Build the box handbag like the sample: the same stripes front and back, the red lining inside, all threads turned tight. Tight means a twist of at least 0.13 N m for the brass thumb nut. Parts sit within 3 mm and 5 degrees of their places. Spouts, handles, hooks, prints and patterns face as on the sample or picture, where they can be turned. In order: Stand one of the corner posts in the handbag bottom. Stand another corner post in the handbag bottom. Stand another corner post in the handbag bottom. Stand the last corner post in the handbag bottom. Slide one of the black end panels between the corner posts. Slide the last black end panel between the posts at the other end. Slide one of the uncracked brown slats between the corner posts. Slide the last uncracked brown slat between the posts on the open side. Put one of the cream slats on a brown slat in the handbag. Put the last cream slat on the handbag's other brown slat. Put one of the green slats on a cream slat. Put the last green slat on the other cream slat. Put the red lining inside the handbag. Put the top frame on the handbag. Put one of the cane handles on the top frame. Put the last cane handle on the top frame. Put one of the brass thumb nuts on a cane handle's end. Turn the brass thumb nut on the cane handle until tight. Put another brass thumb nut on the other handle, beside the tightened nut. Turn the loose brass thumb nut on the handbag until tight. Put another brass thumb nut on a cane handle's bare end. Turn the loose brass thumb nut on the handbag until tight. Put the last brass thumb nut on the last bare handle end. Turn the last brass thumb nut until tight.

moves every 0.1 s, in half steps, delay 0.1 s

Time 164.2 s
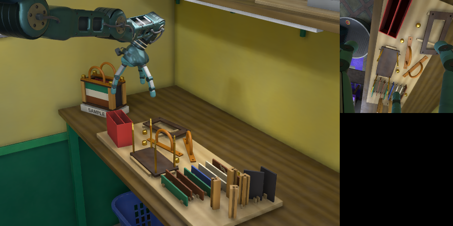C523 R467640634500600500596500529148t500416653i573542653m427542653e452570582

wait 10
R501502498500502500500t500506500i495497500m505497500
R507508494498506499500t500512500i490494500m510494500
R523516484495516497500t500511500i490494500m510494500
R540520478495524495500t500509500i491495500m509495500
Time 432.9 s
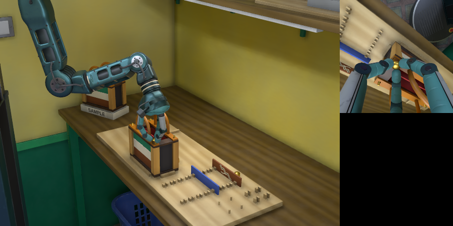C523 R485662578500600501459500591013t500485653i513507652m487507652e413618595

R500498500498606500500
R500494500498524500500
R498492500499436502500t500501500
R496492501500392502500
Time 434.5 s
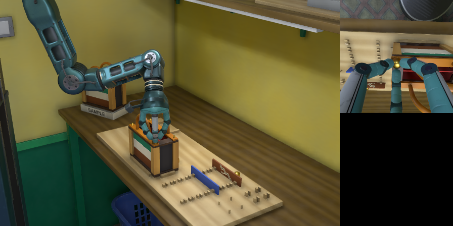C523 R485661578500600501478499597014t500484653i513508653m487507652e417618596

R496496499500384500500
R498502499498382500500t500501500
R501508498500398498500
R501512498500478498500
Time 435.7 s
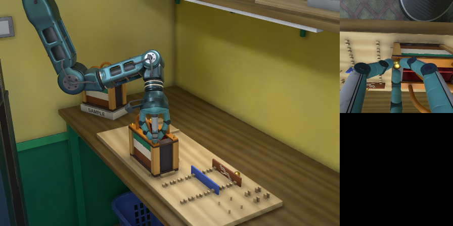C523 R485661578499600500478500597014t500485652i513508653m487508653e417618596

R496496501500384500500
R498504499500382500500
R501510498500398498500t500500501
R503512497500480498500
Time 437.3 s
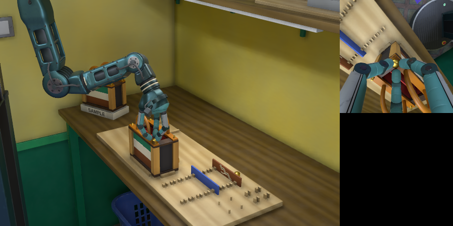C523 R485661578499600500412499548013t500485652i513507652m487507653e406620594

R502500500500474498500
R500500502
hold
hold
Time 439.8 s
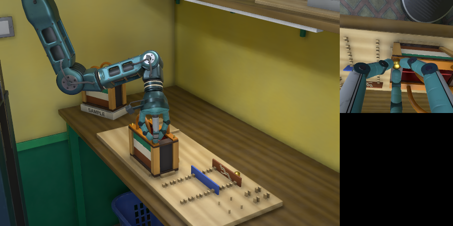C523 R485662578500600500500500600015t500484652i514508653m487508653e419617596

R498492500500394500500t500501500i498499499
R498496499500384500500
R498504499500382500500
R501508498500398498500
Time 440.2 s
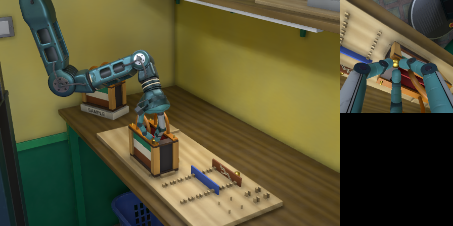C523 R485661578499600501431499572013t500485653i513507652m487507653e408619595

R501512498500478498500
R500514500500566500500
R499510502500610502500
R500508502498620500500i500500501
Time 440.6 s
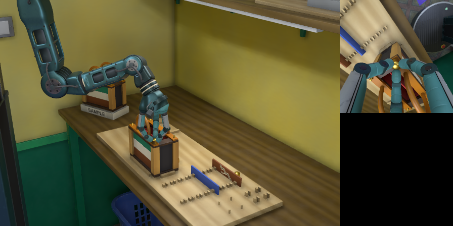C523 R485662578500600501432500573013t500485653i513507652m487508652e410619595

R500504500499622502500t500501500
R498496500499606502500
R498492500499526502500t500502500
R498490500498438500500
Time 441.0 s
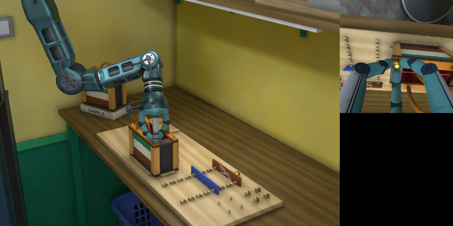C523 R485662578500600500500500600015t500484653i514508653m487508653e419617596

R498492500500392500500t500502499i498499499
R498496500500384500500t500502499
R498504499500382500500t500500499
R501508498500398498500t500499500
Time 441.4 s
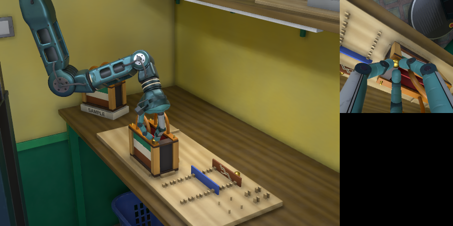C523 R485661579499600500431499572012t500486652i513507653m487507653e408619595

R501512498500480498500
R500514500500566500500
R499512502500610502500t500498501
R500508502500620502500
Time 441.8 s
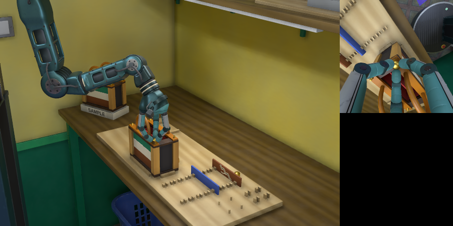C523 R485662578500600500432500573013t500486652i513507653m487508653e410619595

R500504500499622502500t500499501
R498498500499606502500
R498492500498526500500t500500501
R498490500498438500500
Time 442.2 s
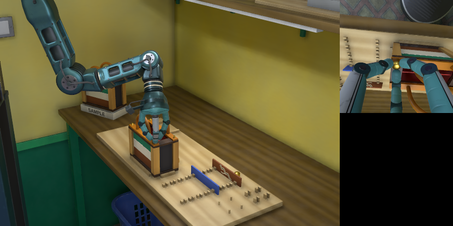C523 R485662578500600501500499600015t500484653i514508653m487508653e419617596

R498492500500392500500i498499499
R498496499500384500500t500501499
R498502499500382500500
R500506498500390500500i501500500
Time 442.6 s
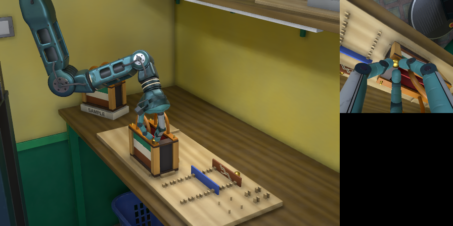C523 R485661578499600500431499572013t500485653i512507652m487507653e408619595

R503504497500432498500
R502502500500476498500
hold
R499500502500500500500
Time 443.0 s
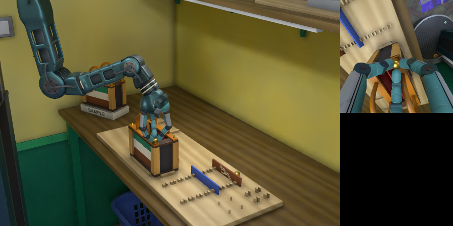C523 R485661578500600500407500538013t500485652i513507652m487507653e405620594

R500500500
hold
R500500500500506500500t500494500i505503500m495503500
R500500500500518500500m494503500
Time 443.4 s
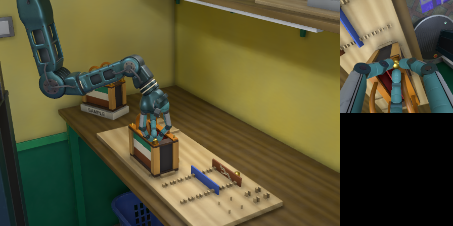C523 R485661578500600500408500538014t500485652i513508652m487507653e405620594

R500502500500526500500t500495500i505503500
R500504500500530500500
R500508500500522500500
R500512500500510500500
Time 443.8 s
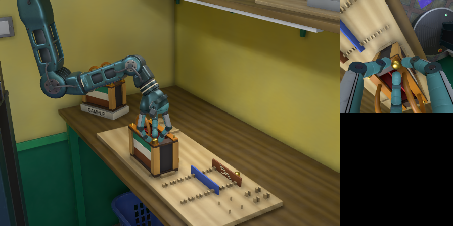C523 R485662578500600500416500555026t500479652i518511652m482511653e406620594

R500512500
hold
hold
Rt500503500i498499500m503498500
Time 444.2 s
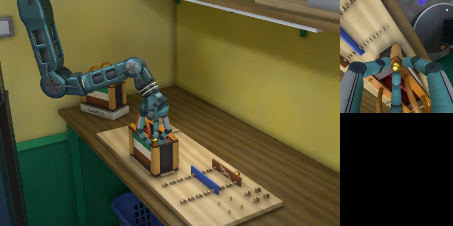C523 R485664578500600500418500557026t500479652i519511652m481511653e406620595

Rt500505500i496498500m505497500
Rt500505500i496498500
Rt500505500i496497500m505497500
Rt500500499i496497500m501499500
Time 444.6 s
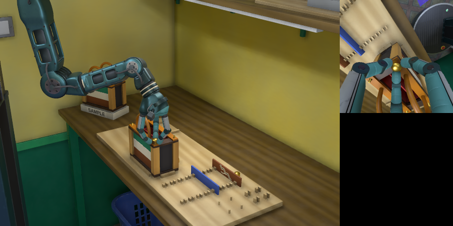C523 R485664578500600500417500557018t500483653i515509653m485508653e406620595

Rt500502499i499499499m502499499
Rt500512494i486492492m515491491
Rt500522488i475486482m526485481
Rt500522488m526485481
Ri476486483m525485482
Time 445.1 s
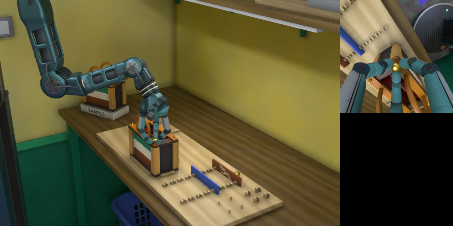C523 R485664578500600500417500556013t500485652i513508652m487507652e406620595

Rt500520489
hold
R500498500500504500500
R500498500500516500500
R500498500500530500500
R500498500500538500500t500521488i475485482m527484481
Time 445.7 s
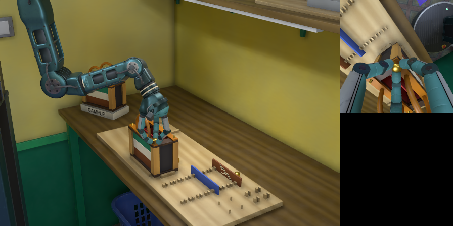C523 R485664578500600500422500563013t500485652i513507652m487507652e407619595

R500498502500540500500t500524486i472484479m530482477
R500498502500540500500t500526484i469482476m532481474
R500498500500540500500t500528483i468482474m534480472
R500498500500540500500
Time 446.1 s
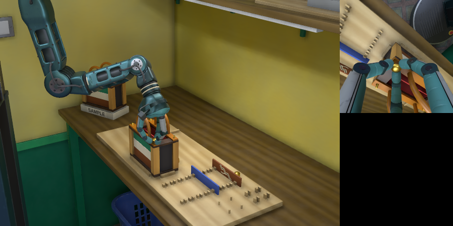C523 R485664578500600500443500582013t500485652i513507651m487507652e410619595

R502498500500540500500t500527483m534480472
R502498500498540500500
R502498500498540500500
R500498500500540500500
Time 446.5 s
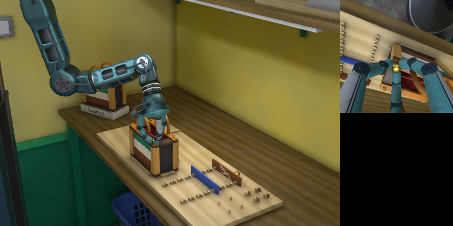C523 R485664578500600500469500595012t500485652i513507651m488507652e415618596

R500498500500538500500
R500496500500526500500
Rm532481473
hold
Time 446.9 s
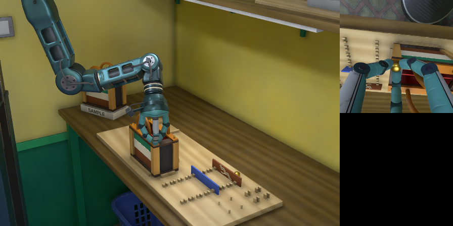C523 R485664578500600500490500600012t500485652i513507651m488507652e418617596

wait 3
R500494500
hold
hold
Rt500528482i469481474m532480473
Ri469481474m532480473
Rt500522487i475485482m525484481
Rt500508496i491494495m509494495
R500496498t500499500i501500500m499500500
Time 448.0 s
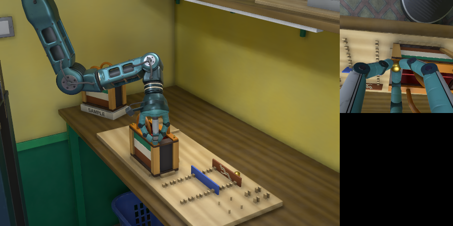C523 R485664578500600500490500600014t500484652i513508652m488507652e418617596

Rt500499500
Rt500499500i501500500m499501500
Rt500499499i501500499m499501499
R498498500t500497499i502501499m498501499
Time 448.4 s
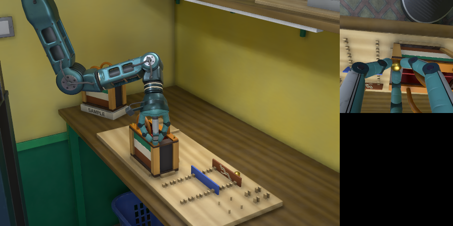C523 R485663578500600500491500600019t500482652i516509652m485509653e418617596

hold
Rt500499500
Rt500500501i501501501m498501501
Rt500500501
Ri501501501
Rt500499500m499501500
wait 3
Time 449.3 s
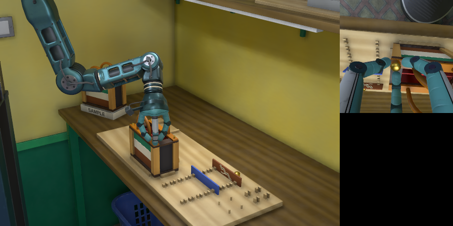C523 R485663578500600500491500600026t500478652i518510652m482511652e418617596

hold
hold
R500502500
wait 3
R501500498500470500500
R501500498500440500500
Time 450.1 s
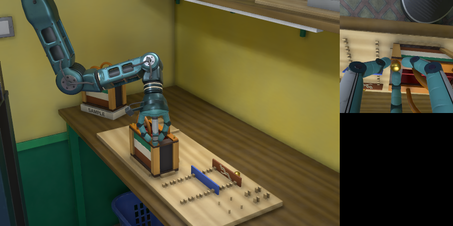C523 R485664578500600500488500599026t500478652i518510652m482511652e417617596

R500500498500418500500
R498500500500410500500
R498500500500416500500
R500500498500432500500t500503500i498499500m502499500
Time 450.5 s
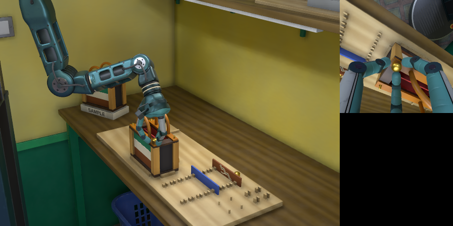C523 R485664578499600500434500575026t500478652i518510652m482511652e408619595

R500500498500462500500t500505500i496498500m504498500
R500500500500486500500t500505500m504498500
Rt500505500i496497500m504497500
Rt500501500i496497500m502499500
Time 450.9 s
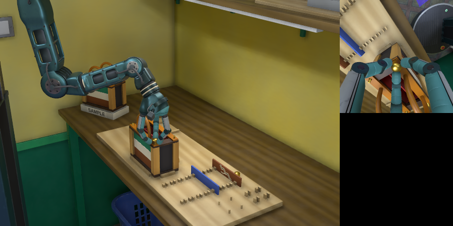C523 R485664578499600500417500557018t500483653i515509653m485509653e407620594

Rt500506497i493496496m508496496
Rt500516491i480488486m521488486
Rt500520489i476486483m525485483
Rt500520489m525486483
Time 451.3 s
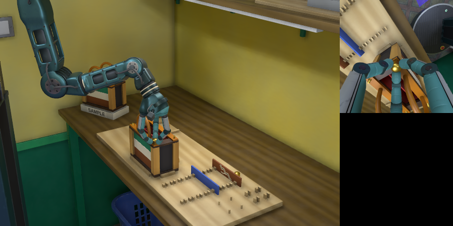C523 R485664578499600500418499557013t500485652i512507651m486508652e406620595

hold
Ri477487484
hold
R500496500500502498500
R500496500500516498500
R500498500500532500500
R500498500500538500500t500522487i474485481m528484479
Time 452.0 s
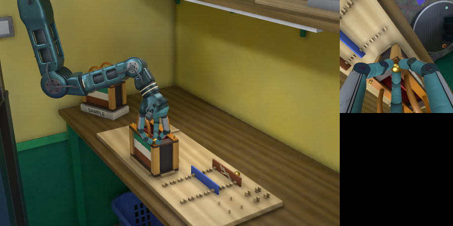C523 R485664578500600500425500566013t500485652i512507651m486508652e407619595

R502496500500540500500t500524485i471484478m530482476
R502496500500540500500t500527482i469482474m533481473
R500496500500540500500m532481473
R500496500500540500500
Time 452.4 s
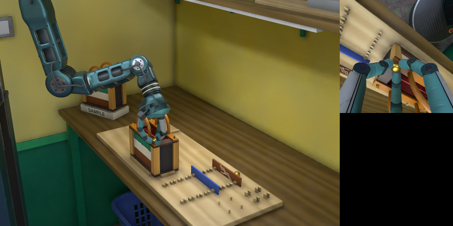C523 R485664578500600500447500585012t500485652i512507651m487507651e411619595

R500498498500540500500i469482475
R500498498500540500500
R502496500498540500500
R501496498498540500500
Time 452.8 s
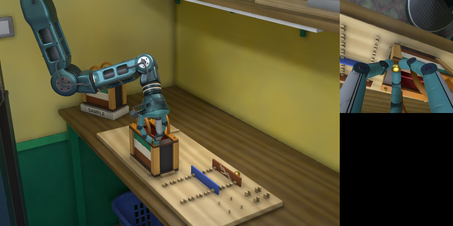C523 R485664578500600500473500596012t500485652i512507651m487507651e415618596

R500496498500538500500
R500496498500524500500
hold
hold
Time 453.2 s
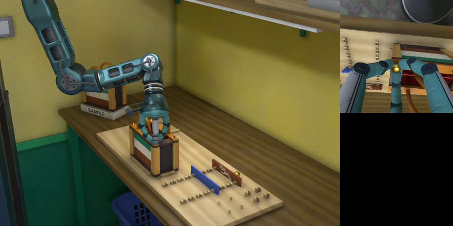C523 R485664578500600500490500599013t500485651i512507651m487507651e418617596

Rt500521488i476486483m525485482
Rt500507496i491495495m509494495
Rt500499500i501500500m500500501
Rt500499500m499500500
Rt500499500i501500500m499501500
Rt500499499i501501499m499501499
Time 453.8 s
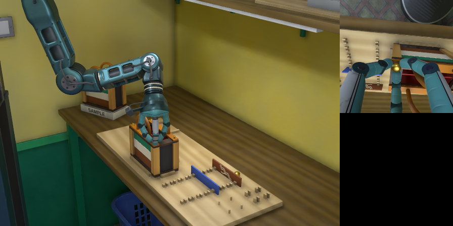C523 R485664578500600500490500600018t500483652i515508652m485509653e418617596

Rt500497499i502501499m498501499
Rt500498500
hold
Rt500499500i501501500
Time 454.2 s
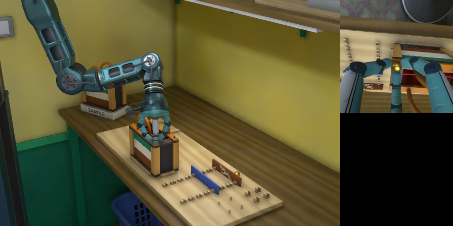C523 R485664578500600500490500600023t500480652i517510651m483510652e418617596

Rt500499501i502501501m499501501
Rt500498501
Ri502501501
hold
Rm499500500
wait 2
R500500500500476500500
R500500500500448500500
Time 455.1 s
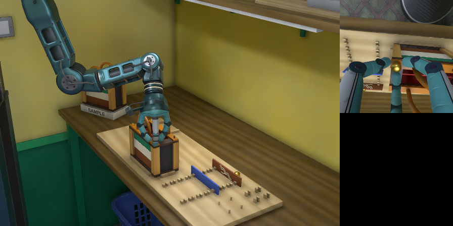C523 R485664578500600500489500599027t500478653i519511652m481511653e417617596

R500500500500428500500
R500500500500420500500
R500498500502426500500
R500498498501440498500t500503500i498499500m503498500
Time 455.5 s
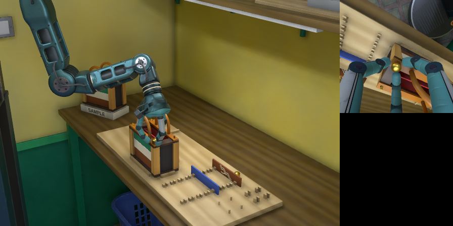C523 R485664578499600500440500580027t500478653i519511652m481511653e410619595

R500500500500466498500t500505500i496498500m505497500
R500502500500488500500t500505500
Rt500505500i496498500m505497500
Rt500503500i496498500m501499500
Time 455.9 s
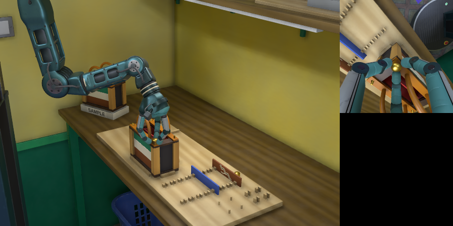C523 R485664578500600500424500565019t500483653i516509652m485509653e408619595

Rt500500499i498499500
Rt500511494i487493492m515491491
Rt500520489i478487484m525486483
Rt500521489i476486484m526485482
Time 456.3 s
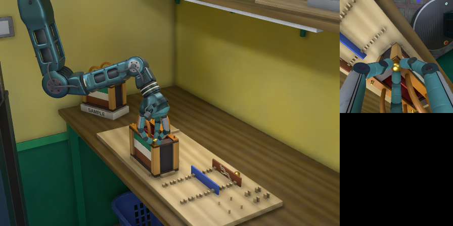C523 R485664578500600500424500565014t500485652i513508652m486508652e408619595

Ri477487484
Rt500520489
Ri476486484m525485483
R500496500498502500500
R500496500498514500500
R500496500500528500500
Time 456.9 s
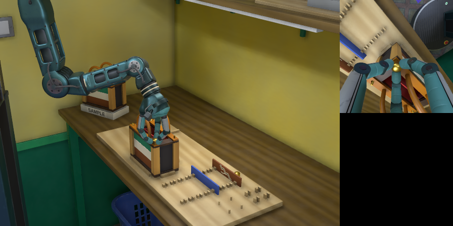C523 R485664578500600500425500566013t500486652i513508652m487508652e408619595

R500498498500534500500
R498498499500536500500t500521488i474485481m526485481
R498496500500536500500t500523486i471483478m529483478
R500498500500538500500t500526484i468482474m532481474
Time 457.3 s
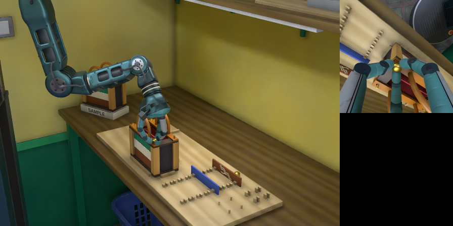C523 R485664578500600500444500583013t500486652i513508652m487508652e411619595

R500498500500538500500t500527483i467481473m534480473
R500498500500536500500
R500498500500536500500m534480473
R500498500500536500500
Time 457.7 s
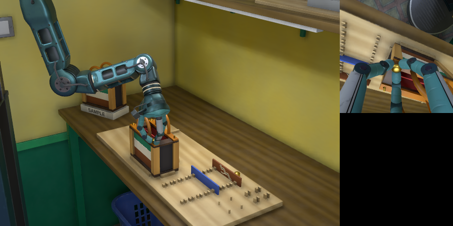C523 R485664578500600500466500594012t500486652i512507651m487508652e415618595

R502498500498526500500
hold
hold
hold
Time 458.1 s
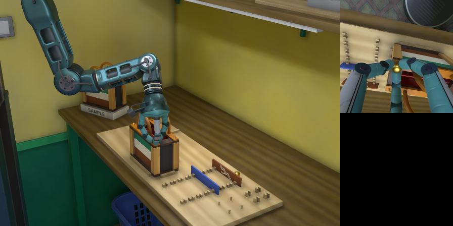C523 R485664578500600499479501598012t500487652i512507651m486508652e416618596

Rt500514492i483490489m519489488
R500498500t500501500i499500500m501500500
Rt500499500i501500500m499500500
Rt500499500i501500500m499501500
Rt500499499i501500499m499501499
